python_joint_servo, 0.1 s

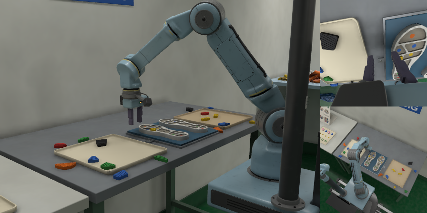R joints -41 30 -23 101 -3 60 -8, 513 210 70, 0 -1 -100, 7 -100 1, 38. Torso joints 389. Base. Camera -365 1087 382, 63 -75 -20, -76 -65 0
arm.servo_j([-0.723, 0.524, -0.398, 1.769, -0.045, 1.056, -0.133])
arm.gripper.move(0.038)
torso.move(0.389)
base.move(0.000, 0.000, 0.000)

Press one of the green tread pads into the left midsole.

arm.servo_j([-0.722, 0.641, -0.355, 1.533, -0.090, 1.192, -0.217])
arm.gripper.move(0.053)
torso.move(0.388)
